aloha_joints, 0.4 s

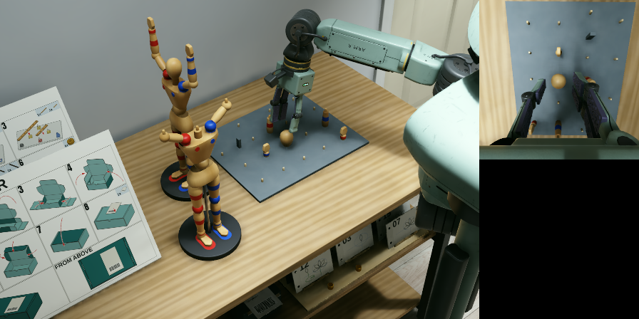R joints 57 90 -82 90 -80 92 -56, 768 -64 90, 0 21 -98, 100 1 0, 48. Torso joints 605. Base. Camera -206 700 1058, 63 -40 -66, -57 -82 -5
[0.991, 1.570, -1.424, 1.578, -1.396, 1.605, -0.978, 0.40, 0.605, 0.000, 0.000, 0.000]

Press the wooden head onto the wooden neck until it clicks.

[0.996, 1.563, -1.431, 1.583, -1.405, 1.596, -0.971, 0.40, 0.605, 0.000, 0.000, 0.000]
